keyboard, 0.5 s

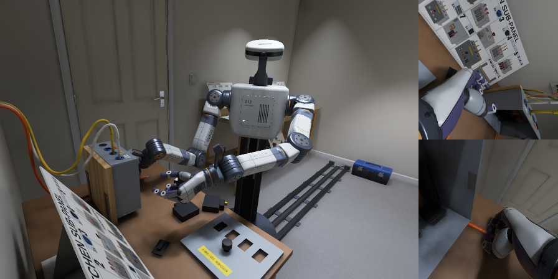R -335 501 815, -22 95 -24, -76 0 65, 0, tips 18 37 106, 19 54 108, 7 44 64, -10 41 57, -22 41 52. L -135 336 565, -96 4 28, 24 -39 89, 26, tips 15 -19 125, 15 -75 125, 6 -43 74, -10 -40 66, -22 -39 59. Base. Camera 497, 1 32 95, 100 -4 0

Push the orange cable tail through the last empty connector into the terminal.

R> a6 r20 w15 thumb -1 -3 3 index -2 2 2 middle 0 2 -2 ring -1 2 -2 little 0 1 -1
